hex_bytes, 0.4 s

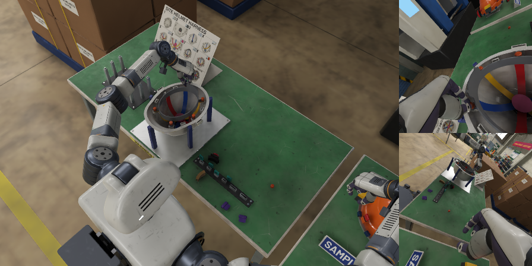R 516 1019 439, 0 100 0, -60 0 80, 11, tips 15 28 125, 16 65 125, 6 44 74, -10 41 66, -22 39 59. L -64 1151 1067, 0 100 1, -100 0 2, 0, tips 14 -42 124, 16 -54 125, 6 -43 74, -10 -40 65, -21 -39 59. Base. Camera 2113, 0 83 56, 100 0 0

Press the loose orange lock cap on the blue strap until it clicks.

800800800800800800E1480080080080080080080080080080080080080080080080481E8CE800800800FFF8087A27E78178607DD8007FF7D18018017D180A7F37DE800800800
